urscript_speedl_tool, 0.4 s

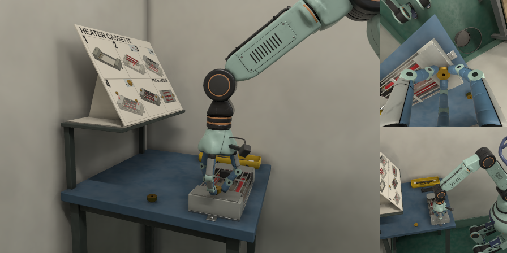R 72 273 664, 0 100 1, -100 0 -8, 23, tips 0 -20 146, 17 8 146, -16 10 146. Base. Camera 345, 1 18 98, 100 -3 0

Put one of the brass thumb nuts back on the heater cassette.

speedl(in_tool([-0.002, 0.001, 0.001, 0.00, 0.01, 2.24]), a=5)
rq_move(241)
set_thumb([0.000, 0.000, 0.000])
set_index([0.000, 0.000, 0.000])
set_middle([0.000, 0.000, 0.000])
set_base([0.000, 0.000, 0.000])
